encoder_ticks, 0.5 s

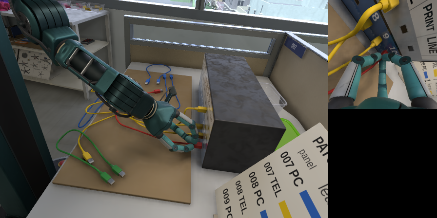R joints 30 12 63 46 -72 3, 549 -119 54, 80 -4 -60, 26 -88 39, 5, tips 0 -12 153, 7 4 150, -11 6 152. Torso joints 762. Base. Camera 475 -535 442, -2 82 -57, 100 7 7
2384,2188,2762,2575,1223,2088,5,0,-12,153,7,4,150,-11,6,152,762,0,0,2048

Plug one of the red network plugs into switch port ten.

2382,2206,2743,2581,1233,2077,0,0,-6,149,4,3,149,-3,1,148,762,0,0,2048
